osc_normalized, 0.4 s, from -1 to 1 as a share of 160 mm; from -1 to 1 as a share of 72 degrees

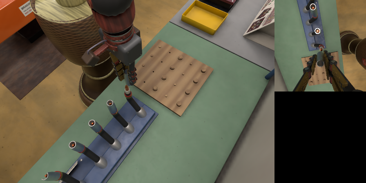R 520 -228 257, 1 1 -100, -98 20 0, 24. Camera 719 -423 711, -29 33 -90, 82 58 -5

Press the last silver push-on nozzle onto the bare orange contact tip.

[-0.019, -0.047, -0.019, -0.003, 0.001, 0.002, 0.82]
